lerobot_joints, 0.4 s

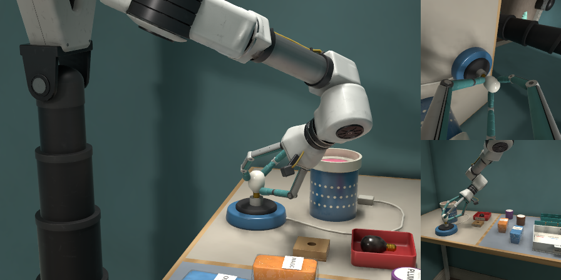R joints 73 12 -104 64 135 -78 -111, 420 80 88, -67 41 -62, -53 31 79, 33, tips 0 -22 198, 21 12 199, -19 11 199. Torso joints 496. Base. Camera 823 -1137 505, -37 89 -25, 92 38 -1
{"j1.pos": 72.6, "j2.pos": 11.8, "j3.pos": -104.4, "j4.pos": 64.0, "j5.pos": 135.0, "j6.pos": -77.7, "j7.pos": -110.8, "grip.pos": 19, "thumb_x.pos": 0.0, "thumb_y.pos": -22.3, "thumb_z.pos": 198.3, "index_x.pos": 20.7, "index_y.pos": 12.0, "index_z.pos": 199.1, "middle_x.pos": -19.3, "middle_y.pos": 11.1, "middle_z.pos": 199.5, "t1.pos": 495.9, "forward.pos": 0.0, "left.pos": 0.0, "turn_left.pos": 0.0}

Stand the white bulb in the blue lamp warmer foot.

{"j1.pos": 72.5, "j2.pos": 11.7, "j3.pos": -104.4, "j4.pos": 64.0, "j5.pos": 134.9, "j6.pos": -77.6, "j7.pos": -110.8, "grip.pos": 21, "thumb_x.pos": 0.0, "thumb_y.pos": -24.5, "thumb_z.pos": 198.6, "index_x.pos": 22.2, "index_y.pos": 13.9, "index_z.pos": 199.3, "middle_x.pos": -21.2, "middle_y.pos": 12.9, "middle_z.pos": 199.8, "t1.pos": 495.9, "forward.pos": 0.0, "left.pos": 0.1, "turn_left.pos": 0.0}
